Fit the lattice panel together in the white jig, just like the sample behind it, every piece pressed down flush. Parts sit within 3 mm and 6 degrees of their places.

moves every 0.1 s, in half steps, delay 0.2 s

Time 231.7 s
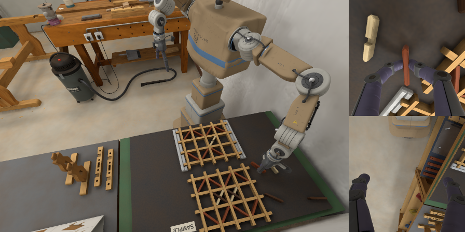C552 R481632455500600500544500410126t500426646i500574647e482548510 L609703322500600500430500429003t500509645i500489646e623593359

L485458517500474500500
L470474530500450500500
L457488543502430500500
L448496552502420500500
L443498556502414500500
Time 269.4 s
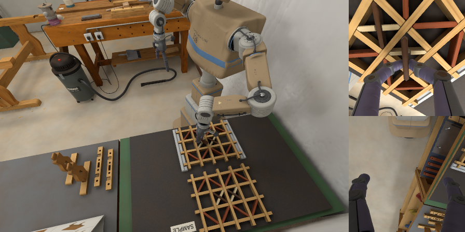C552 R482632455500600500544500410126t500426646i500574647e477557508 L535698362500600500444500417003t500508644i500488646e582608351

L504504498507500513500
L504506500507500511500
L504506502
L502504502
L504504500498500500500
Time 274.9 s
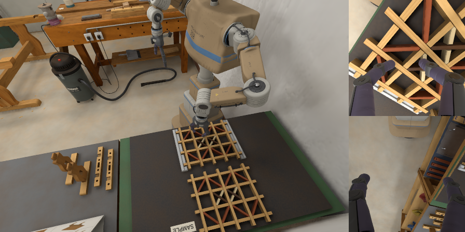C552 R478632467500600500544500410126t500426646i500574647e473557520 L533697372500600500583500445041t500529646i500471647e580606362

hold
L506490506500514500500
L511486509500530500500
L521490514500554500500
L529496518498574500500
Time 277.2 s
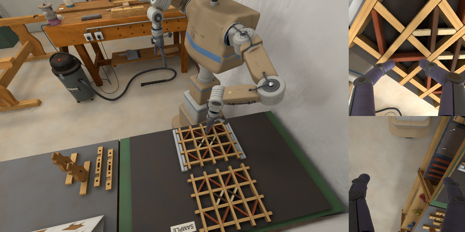C552 R478632466500600500544500410126t500426646i500574647e473557520 L551700381500600500444500417041t500529646i500471647e594605363

L500498504
L500500504
L500504502
L500506502
L500514502
L500518504e490504499
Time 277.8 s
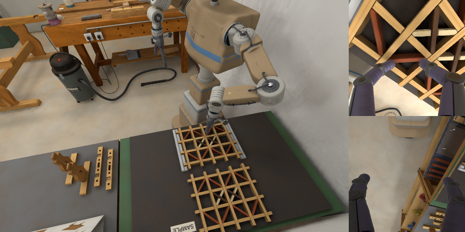C552 R478632466500600500544500410126t500426646i500574647e473557520 L551701381500600500444500417041t500529646i500471647e593605363

L502512502
L502506502
L502484502
L502464502500500498500
L500466504
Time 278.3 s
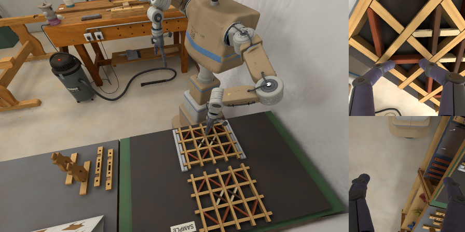C552 R478632467500600500544500410126t500426646i500574647e473557519 L551702381500600500444500417042t500530646i500471646e593605363

L502482506
hold
hold
L496498500500486500500
L490498499500470500500
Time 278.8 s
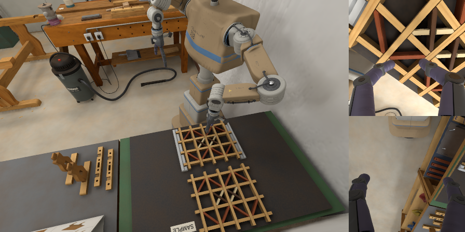C552 R478632467500600500544500410126t500426646i500574647e473557520 L551698381501600500444500417042t500529646i500471646e593604362

L480500498500446500500
L472502498500424500500
L468502495500412500500
L464498495500408502500
L464496495500408502500
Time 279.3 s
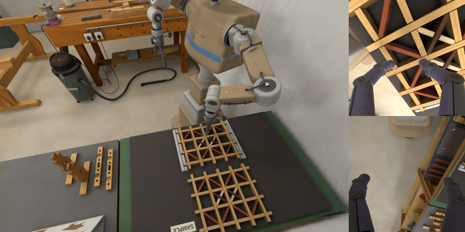C552 R478632466500600500544500410126t500426646i500574647e473557520 L546698380501600500487500401042t500529646i500471646e590605362

L464498495500406500500e462504501
L464500495500408500500
L468500495500414500500
L480506498500436500500
L486512499500458500500
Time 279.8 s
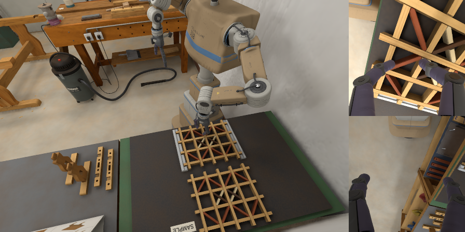C552 R478632466500600500544500410126t500426646i500574647e473557520 L535699378500600500571500429042t500529646i500471646e581607363

L494518500500478500500
L500520502
L502514502
L502506502
L502484502
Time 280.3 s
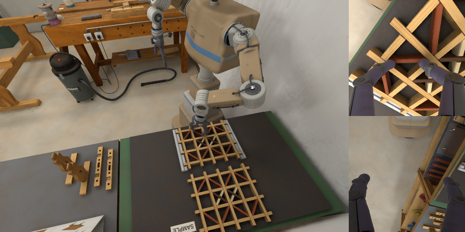C552 R478632467500600500544500410126t500426646i500574647e473557520 L533702377500600500583500445042t500529646i500471646e578609363

L504462502
L502464502
L502482504
hold
hold
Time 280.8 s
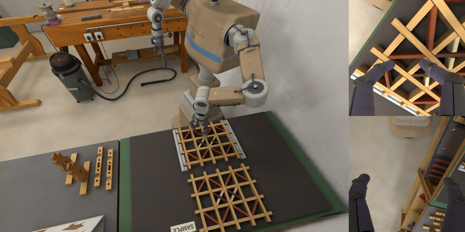C552 R478632466500600500544500410126t500426646i500574647e473557520 L533698377500600501583500445042t500529646i500471646e579607363

L497480512t500506500i500494500e492486497
L494464524t500509500i500491500e484476497
L487458543498500500500e470472498
L481456561e450468502
L476454572e437458505
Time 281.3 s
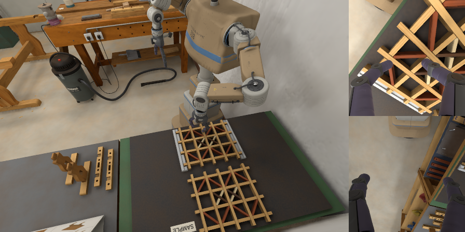C552 R478632466500600500544500410126t500426646i500574647e473557520 L532692382500600500583500445056t500537646i500464647e576603362

L476450578e429450510
L478450575e426448516
Re502498496 L481450567e434446521
L486462551500500500500e450458520
L493474534e471472512
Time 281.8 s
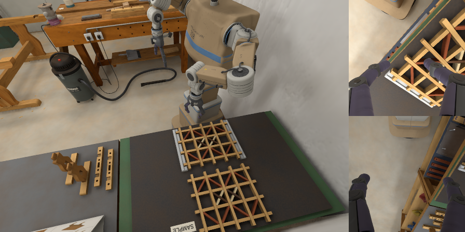C552 R478632467500600500544500410126t500426646i500574647e473557520 L526681398500600499583500445059t500538646i500463646e562593365

L497486516
hold
hold
hold
L497502492500506500500t500495500i500505500e504494498
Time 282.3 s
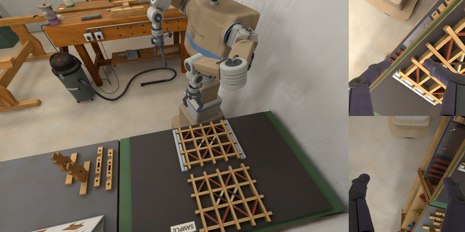C552 R478632466500600500544500410126t500426646i500574647e474556519 L524677404500600499583500445059t500538646i500463646e555587368

L492510475500516500500e508494499
L486524447500528500500t500495500i500505500e521504492
L480536422500538500500t500495500i500505500e527516488
L475544404500544500500t500497499i500505499e523528490
L474544400498546500500t500487497i500518496
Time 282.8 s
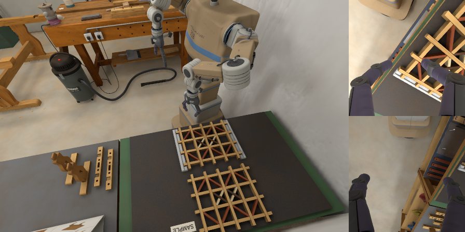C552 R478632467500600500544500410126t500426646i500574647e474556520 L522681396500600500574500433049t500533646i500467647e557586367

L472546395498546502500t500495499i500506499
L472548395498548502500t500488497i500515496
L476544402498546502500t500506502i500492502
L477538412498542502500
L483528434498534502500
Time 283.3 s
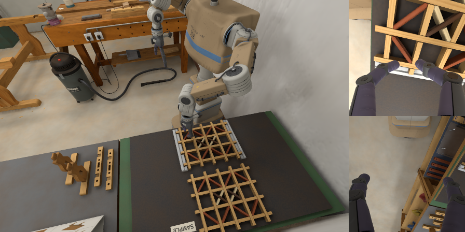C552 R478632466500600500544500410126t500426646i500574647e473556520 L514694368501600500540500408023t500521644i500482644e559593365

L489516463498522502500
L493506483
hold
hold
L502496504
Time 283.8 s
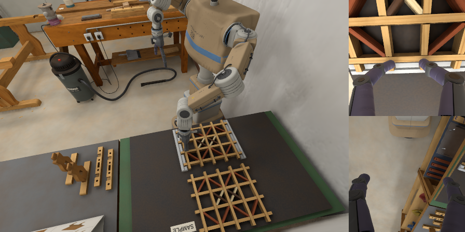C552 R478632466500600500544500410126t500426646i500574647e473556520 L511700355500600500520500402042t500530646i500471646e554597368

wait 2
L502498504500502500500
L504502504
L504504504
L502506502
L502508502
